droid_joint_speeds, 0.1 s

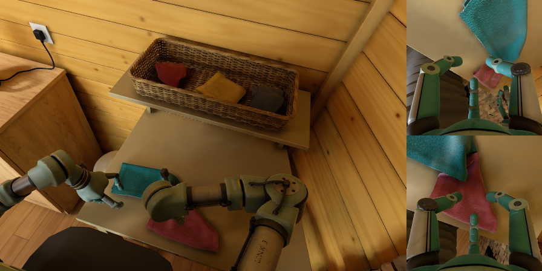R joints 82 21 -103 131 91 -113 -124, 402 -60 111, 37 -3 -93, 5 -100 5, 50, tips 0 -33 146, 29 17 147, -29 16 147. L joints 23 41 -32 137 98 -119 -80, 365 152 93, 19 -37 -91, 98 1 20, 50, tips 0 33 146, 28 -17 147, -28 -17 147. Torso joints 348. Base. Camera 118 -174 874, 60 13 -79, 29 -95 7

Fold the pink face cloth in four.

[0.13, 0.01, -0.06, 0.00, 0.22, 0.01, 0.56, 0.65, 0.000, 0.000, 0.000, 0.000, 0.000, 0.000, 0.000, 0.000, 0.000, 0.16, -0.04, -0.14, -0.03, 0.16, -0.04, 0.18, 0.65, 0.000, 0.000, 0.000, 0.000, 0.000, 0.000, 0.000, 0.000, 0.000, 0.000, 0.000, 0.000, 0.00]
